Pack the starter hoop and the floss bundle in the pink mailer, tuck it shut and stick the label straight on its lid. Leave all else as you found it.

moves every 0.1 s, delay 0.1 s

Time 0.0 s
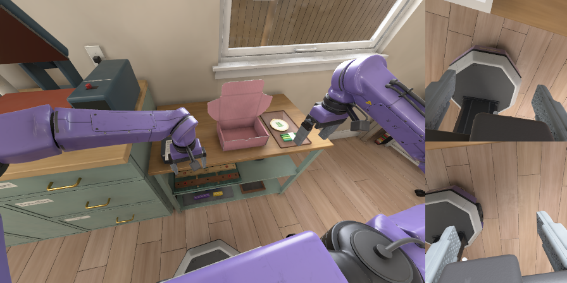C548 R582591336500600500596500527094e626570272 L476618323500600500596500527094e412536277

hold
R500498500 L500498500
R500492500e500492500 L500492500e500492500
R500484500e500484500 L500484500e500484500
R499475500e500476500 L500475500e500476500
R499468499e499473502 L500468499e500471499
R499466499e499472502 L500467499e500470499
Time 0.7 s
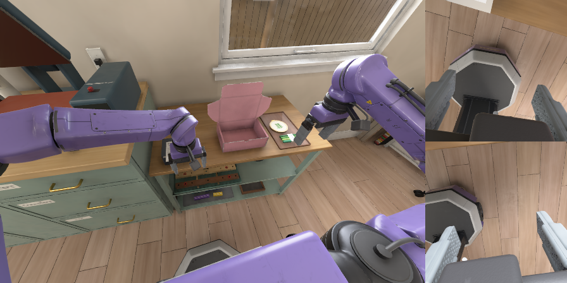C548 R582591336500600500596500527094e626569273 L476618323500600500596500527094e412534276

R500468500e500472501 L500468500e500470499
R500469500e500472501 L500470500e500471499
R500473500e500472500 L500473500e500472500
R500472500e500472500 L500473500e500472500
R500473500e500472500 L500473500e500472500
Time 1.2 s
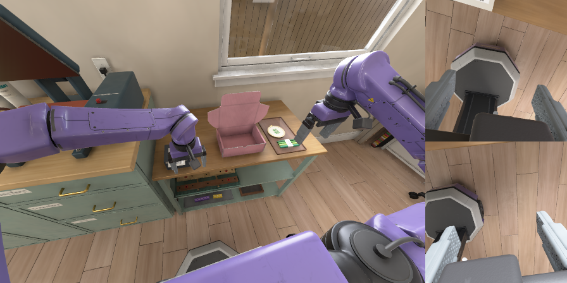C548 R582590336500600500596500527094e626569273 L476616323500600500596500527094e412534276

R500472500e500472500 L499472500e500472500
R500472500e500472500 L499472500e500472500
R500475500e500472498 L500475500e500473501
R500482500e501475497 L500482500e500478502
R500490500
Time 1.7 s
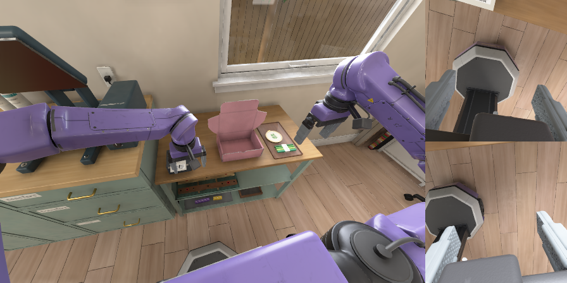C548 R582590336500600500596500527094e626570273 L476617323500600500596500527094e412535276

hold
hold
hold
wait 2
L499499503502500500500
L497498510505499499500
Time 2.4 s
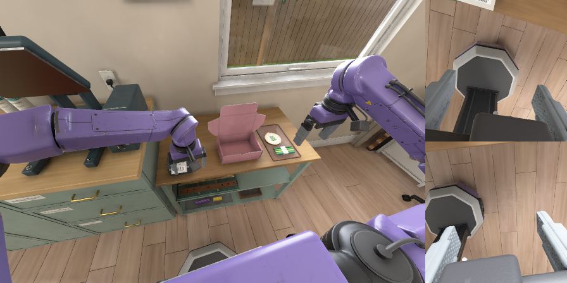C548 R582591336500600500596500527094e626570272 L476618323500600500596500527094e412536277

L494497519510498499500
L492494529516497498500
L490490538521497497500
L489483546526497495500
L488476552530498493500
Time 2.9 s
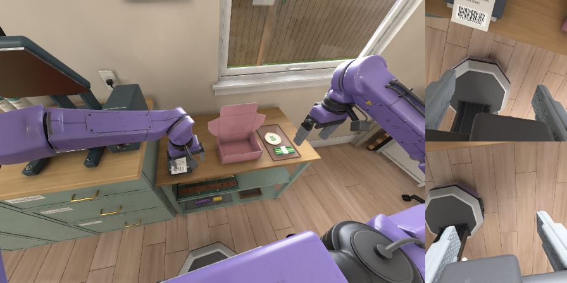C548 R582591336500600500596500527094e626570272 L474616333502598518595493529094e409535274

L489468556534499491500e482493484
L492459556537502488500e481492482
L496450552538505485500e479492479
L502441543538509483500e477493477
L508436531537514481500e476494475
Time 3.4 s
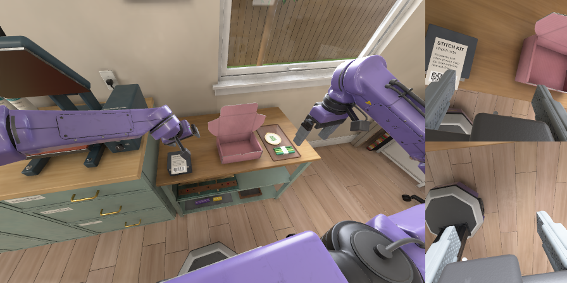C548 R582591336500600500596500527094e626570272 L470604353513582556593470521094e403533269

L514433516534520480500e475496473
L519437497529526481500e474497471
L522443478524532483500e473499469
L522455459518536487500
L520470441511540492500e473503468
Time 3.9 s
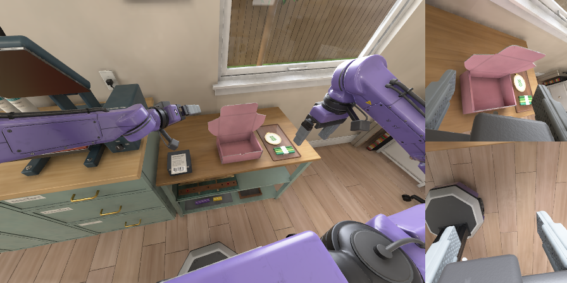C548 R582591336500600500596500527094e626570272 L476577358553540575579446473094e392531256

L514487427504542498500e474505467
L505505418498542505500e476506467
L493523413493540513500e477508468
L480537413489536520500e479509469
L466548416486532527500e481510470
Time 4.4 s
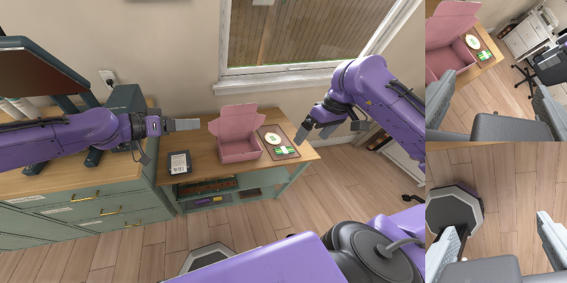C548 R582591336500600500596500527094e626570272 L480574332583536543556447437094e383532246

L452554424485526533500e483512471
L440557433486521537500e485513473
L431555444488515540500e486513475
L425550455490510541500e488512478
L423543466492505541500e489512480
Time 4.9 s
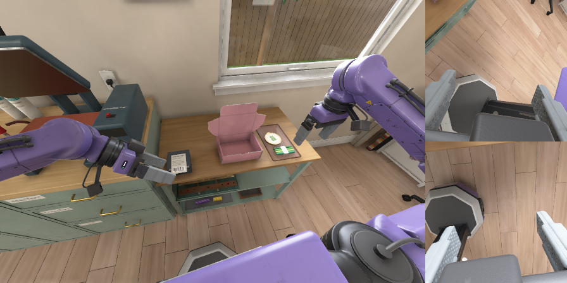C548 R582591336500600500596500527094e626570272 L460596301565576503553458426094e375539231

L424535475495502539500e492511483
L428527483497499536500e493510485
L435519489499498533500e494509488
L443513493501497529500e496507490
L453508495501497524500e497506492
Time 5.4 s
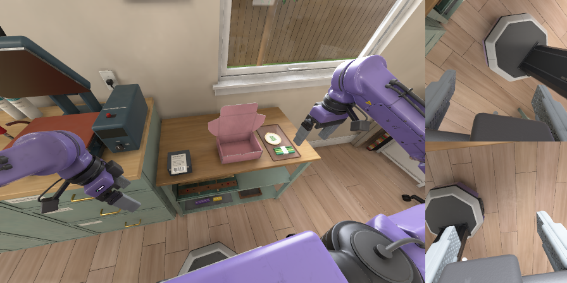C548 R582591336500600500596500527094e626570272 L434607292526597497566481427094e372543226

L464504497502497519500e498504494
L475502499501497513500
L485501500501498508500
L493500500
hold
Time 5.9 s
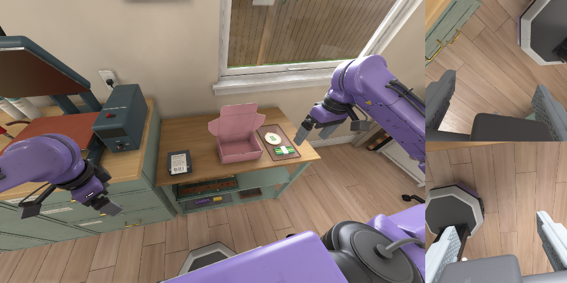C548 R582591336500600500596500527094e626570272 L420610291501600500571499430094e371545223

hold
R498501499500499500500
R489510498500493500500
R478520496500486500500
R469528494500480500500
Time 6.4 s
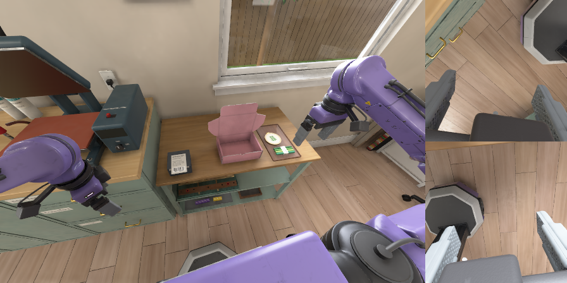C548 R580593335500600500595500530094e626570273 L419609291500600500572500430094e371545223

R463532493500477500500
R461534492500476500500
R460535492500476500500
R460535492500475501500
R460535492500475501500
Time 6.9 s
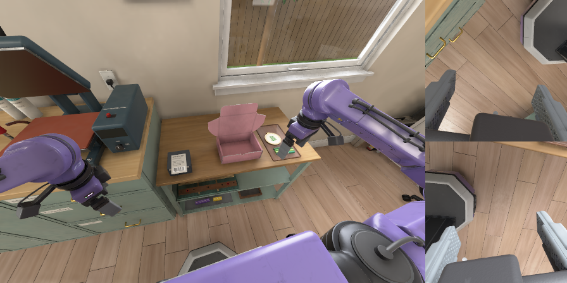C548 R566606333501600500581499558094e624572278 L420609291500600500571500430094e371545223

R460535492500475501500
R461536492500475500500
R461536492500475500500
R460536492500475501500
R460535492500475501500
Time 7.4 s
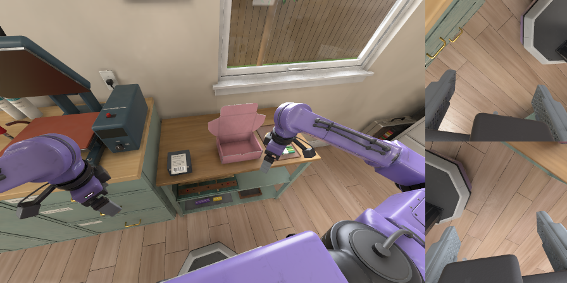C548 R550620330501600500557500582094e620576287 L420609291500600500571500430094e371545223

R461535492500476501500e483520527
R464532493500478501500
R469528494501481501500
R478518496501487501500
hold
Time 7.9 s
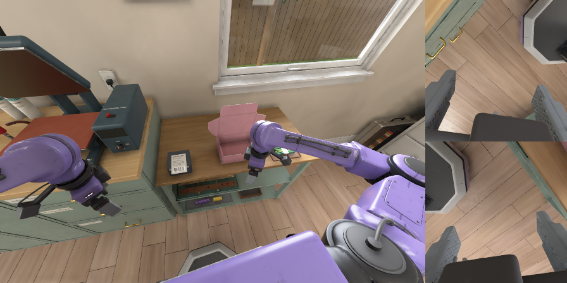C548 R536633327500600500529500596094e614583297 L420609291500600500571500430094e371545223

hold
hold
hold
hold
B500500496
B500500489
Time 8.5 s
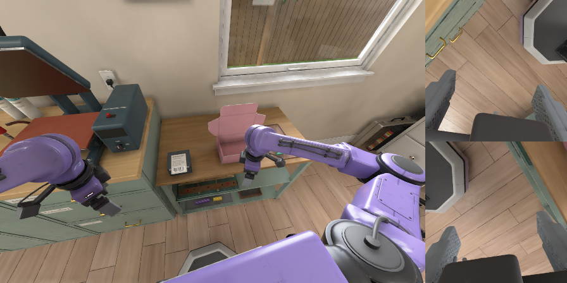C548 R534634326500600500525500597094e613583297 L420609291500600500571500430094e371545223

B500500481
B500500473
R501500500 B500500465
B500500458
L501500500 B500500451
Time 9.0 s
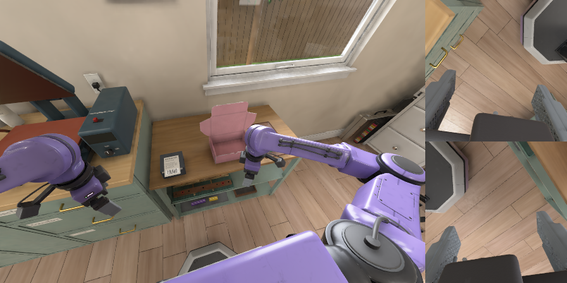C548 R534634326500600500525500597094e615583295 L420609291500600500571500430094e371545225

R501500499 L501500500500501500500 B500500445
L501500501 B500500439
B500500435
R501500500 B500500430
B500500425
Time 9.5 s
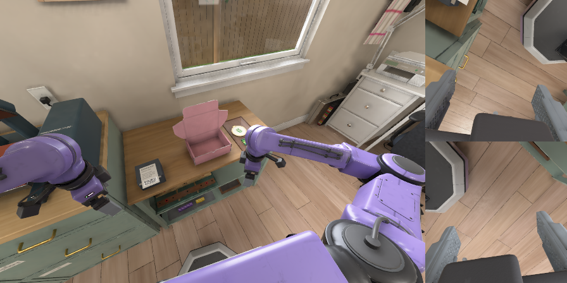C548 R534634326500600500525500597094e615583294 L420610291500600500571500429094e371545227

B500500422
B500500419
B500500418
B500500416
B500500416
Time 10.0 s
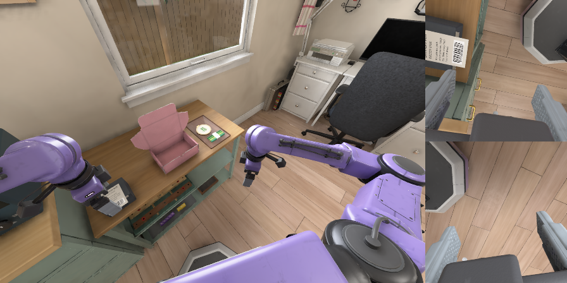C548 R535634326500600500525500597094e616583293 L420610291500600500571500429094e371545228

B500500416
B500500417
B500500418
B500500421
B500500425
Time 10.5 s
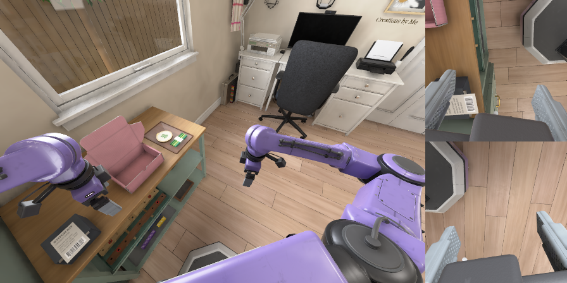C548 R534634326500600500525500597094e616583294 L420610291500600500571500429094e371544227

B500500429
B500500434
B500500439
B500500445
B500500451
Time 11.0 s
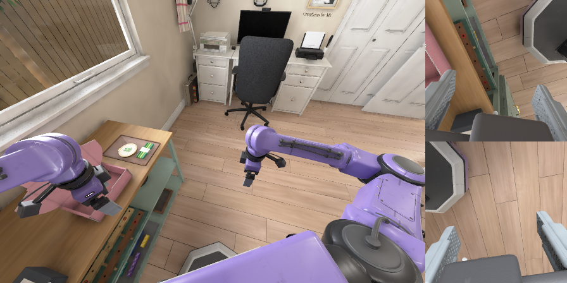C548 R534634326500600500525500597094e613583297 L420609291500600500571500429094e371544223

B500500458
R499500500 B500500465
L499500499 B500500472
B500500480
B500500488
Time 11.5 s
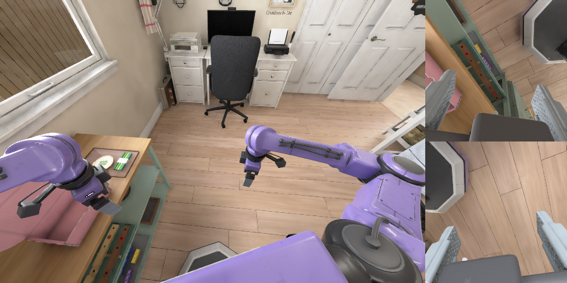C548 R534634326500600500525500597094e614583297 L420609291500600500571500429094e371545224

R499500500 L499500499 B501500495
B506500499
B516500501
B527500501
B537500500
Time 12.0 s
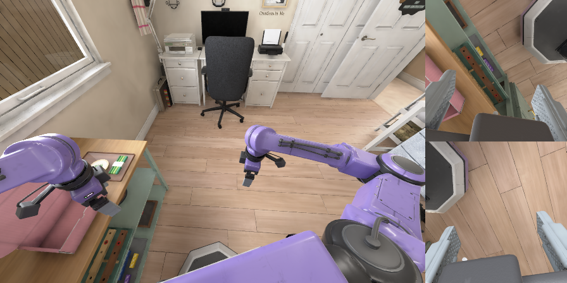C548 R534634327500600501525499597094e612583301 L419609291500600501571500429094e370545226

B546500500
B554500501
B560500501
B564500500
B567500500
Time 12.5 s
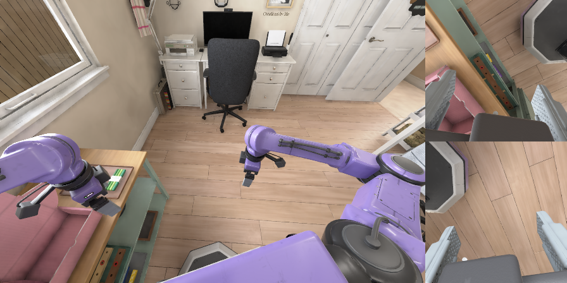C548 R534634327500600500525500597094e612583301 L419609291500600500571500429094e370545227

B568500500
B567500500
B564500500
B560500500
B554500500
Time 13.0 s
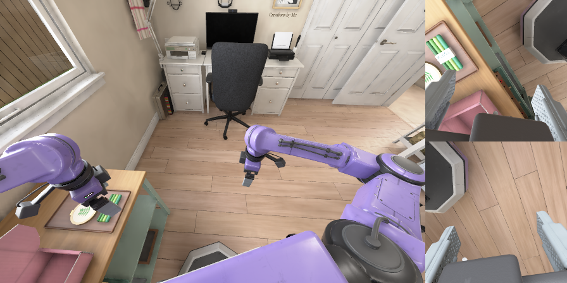C548 R534635326500600500525500597094e613583297 L419610291500600500571500429094e371545223

B546500500
B536500500
B526500500
B516500500
B506500501
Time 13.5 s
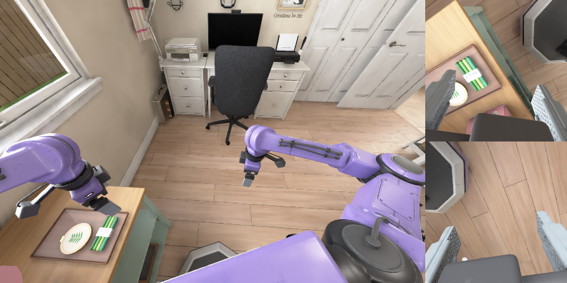C548 R534635326500600500525500597094e613583297 L419610291500600500571500429094e371545223

B501500505
B499500513
B499500522
L499501500500499500500 B500500529
B500500536
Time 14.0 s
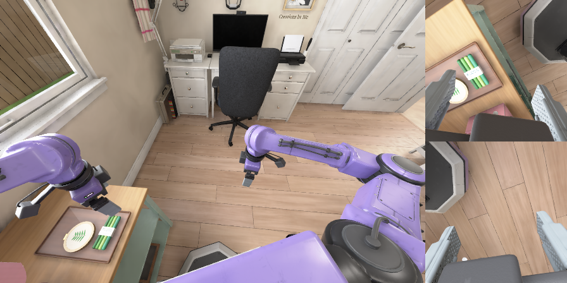C548 R534635326500600500525500597094e613583298 L419609291500600500571500429094e371545223

R499500500 B500500544
B500500551
B500500556
R499500500 B500500562
B500500567
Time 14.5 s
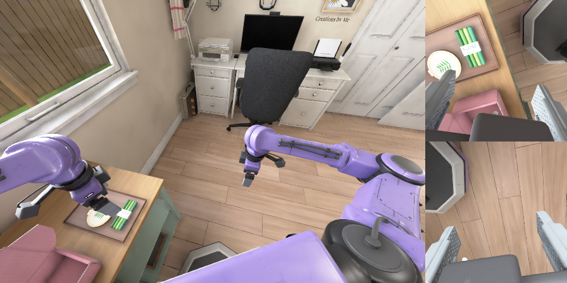C548 R534635326500600500525500597094e613583298 L419610291500600500572500430094e371545223

R499500500 L499500499 B500500572
R499499500 B500500576
B500500579
B500500582
B500500583
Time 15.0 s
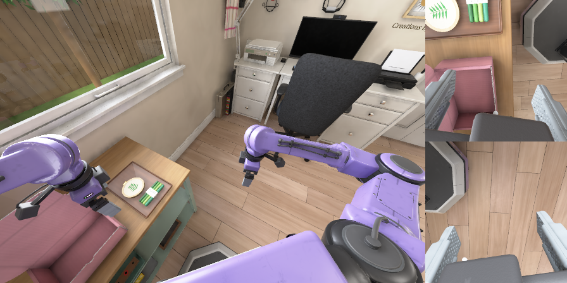C548 R534634326500600500525500597094e613583298 L419610291500600500572500430094e371545223

R500500500 B500500584
B500500584
B500500584
B500500583
B500500580
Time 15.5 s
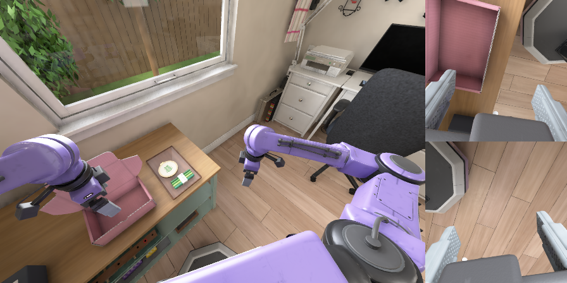C548 R534634326500600500525500597094e613583298 L419610291500600500571500430094e371545223

B500500577
B500500573
B500500569
B500500564
B500500559
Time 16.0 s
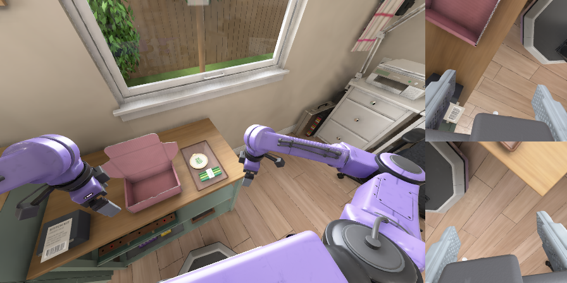C548 R534634327500600500525500597094e613583298 L419610291500600500571500430094e371545223

L501499500 B500500553
R501500500 B500500546
B500500538
B500500531
L501500501 B500500523
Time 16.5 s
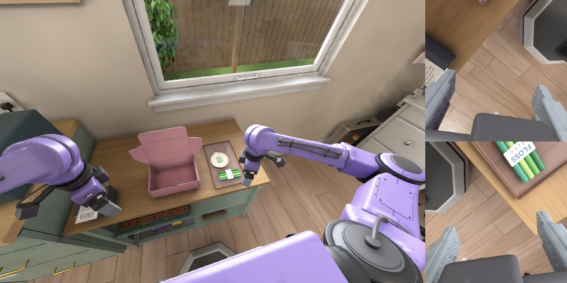C548 R534634327500600500525500597094e612583299 L419610291500600500571500430094e371545221

R501500499 B500500515
B500500507
hold
R501500500
hold
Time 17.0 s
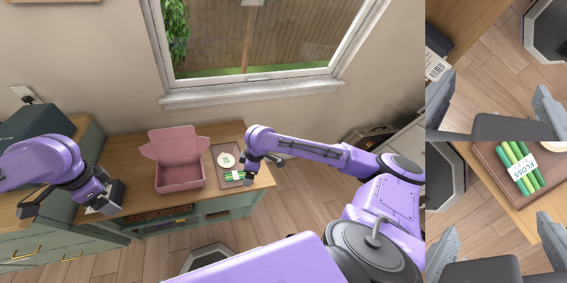C548 R534635326500600500525500597094e613583297 L419610291500600500571500430094e371545223

hold
R495506513500507500460
R490512526501513501460
R485518538501519502460
R483521544502522502500
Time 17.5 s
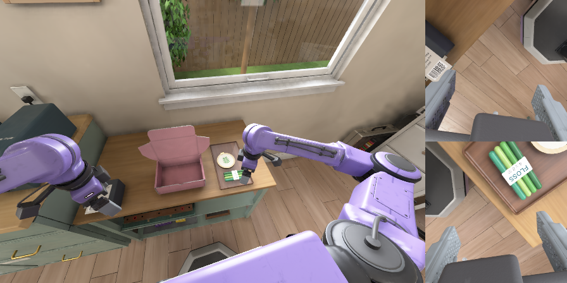C548 R532637331499600500533500594094e611584299 L419609291500600500571500430094e371545223

R481522546502523502500e476516521
R481522547503524502460e474518520
R481522548503524502480
R481523548503525502500
R482523548503524502500
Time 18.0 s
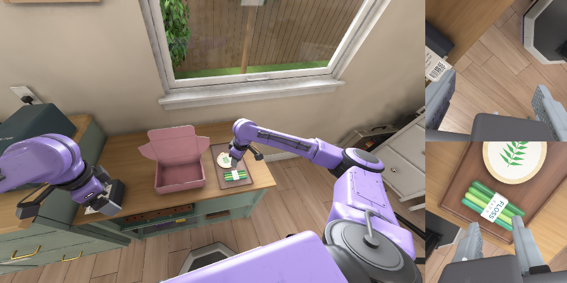C548 R525645349498600503561499579037e602590308 L419609291500600500571500430094e371545223

R481523548503524502500e468513518
R481522548503524502500e466514517
R481522548503525502500e464513516
R481522548503525502500e463513514
R482522547503524502500
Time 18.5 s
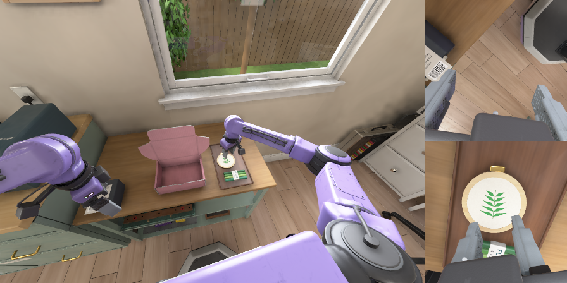C548 R518654368497600506584499555037e589595315 L419610291500600500571500430094e371545223

R484520543503522502500
R486517537502519502500
R491511525502513501500
hold
hold
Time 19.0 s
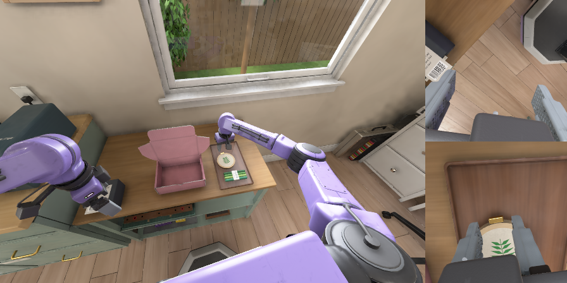C548 R512661382497600509595500532037e575598320 L420610291500600500571500430094e371545223

hold
hold
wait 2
R499512500
R499522501e495510497
R499528500e494513496
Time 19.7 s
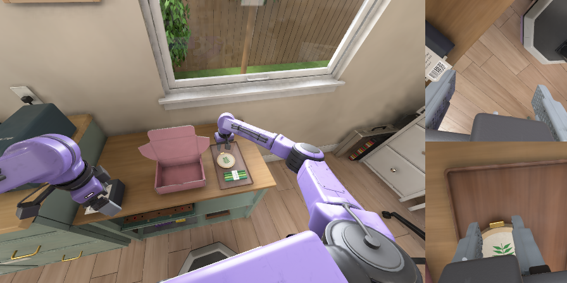C548 R512663383497599510595500530037e573599320 L419610291500600500571500430094e371545223

R500525501
R500517500
R500509500
hold
hold
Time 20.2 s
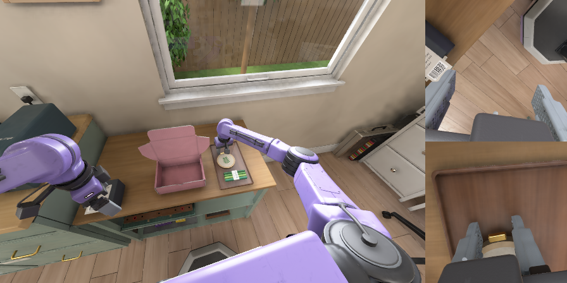C548 R511671383497599510595500530037e571602319 L419610291500600500571500430094e371545223

hold
R500500500500500501462
hold
hold
hold
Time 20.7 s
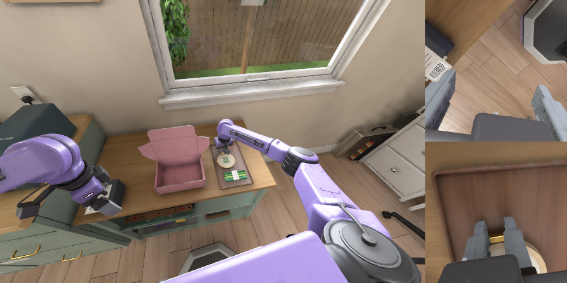C548 R511671384496599510595501530021e571602319 L419610291500600500571500430094e371545223

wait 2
R501483499500499500500
R502466496500497500500
R507456485500491500500e525486498
R513458472500484499500
R518466462500479499500
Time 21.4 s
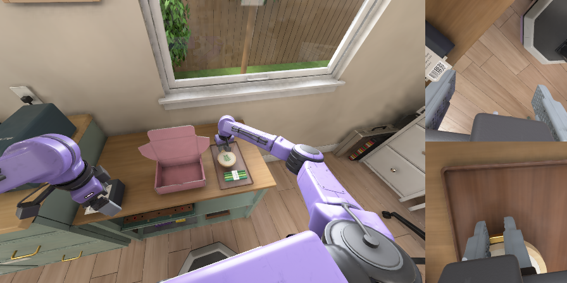C548 R512663382496599510594501533021e575599319 L419610291500600500571500430094e371545223

R520474458499476499500
R519480457499475500500e540492483
R516484458499474500500e534494483
R509486461499474500500e526496486
R501488465499474499500e516496491
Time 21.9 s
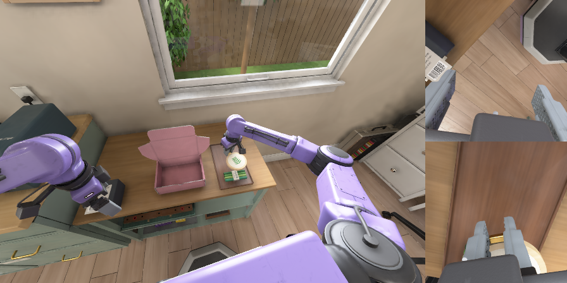C548 R519652365493599509577500563021e594594312 L419610291500600500571500430094e371545223

R492491469499474499500e507498496
R485493472499474499500
R478494475499474500500
R473495478499475500500
R469496480499475500500e482506509
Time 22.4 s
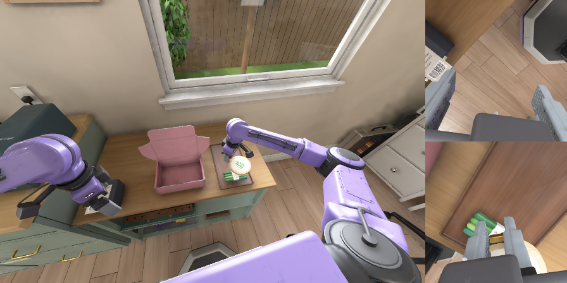C548 R515649354491599505550500586021e594594312 L419610291500600500571500430094e371545223

R465498482500475500500e478509510
R462499484500474500500e473509512
R459500485500474500500e469508513
R456500487500474500500e465508513
R454500488500475500500e460507513
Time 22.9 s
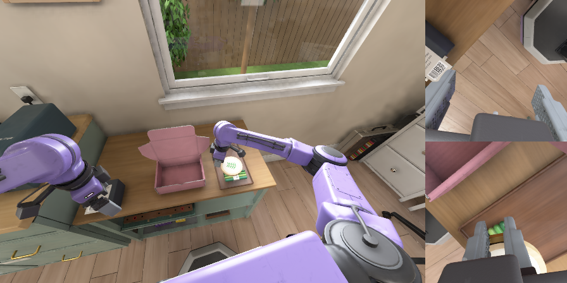C548 R502648347490599502521500598021e586596316 L419609291500600500571500430094e371545223

R452500488500475500500e458508511
R450501489500475500500e455507510
R450501489500475501500e454506508
R449501490500475501500e453505506
R450501490500475501500e452503504
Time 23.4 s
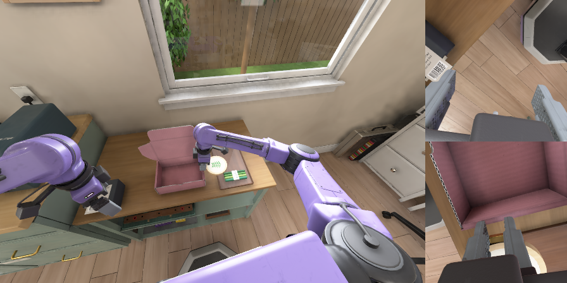C548 R481648342490600497482501598021e565600321 L419610291500600500571500430094e371545223

R450502490501475500500e450503501
R450502490501475500500e449503498
R450502490501475500500e450502495
R453501490500476501500e452500494
R460501491500479501500e458499493
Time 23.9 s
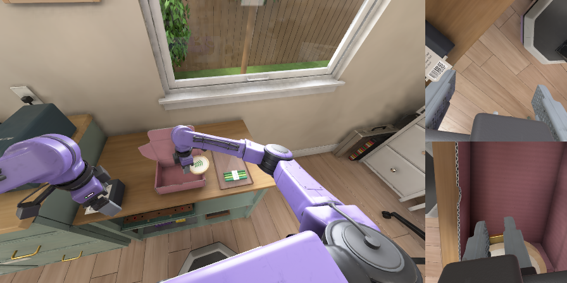C548 R463649339492600494453501588021e549601321 L419610291500600500571500430094e371545223

R473501494500486501500e472500494
R485500497
hold
hold
hold
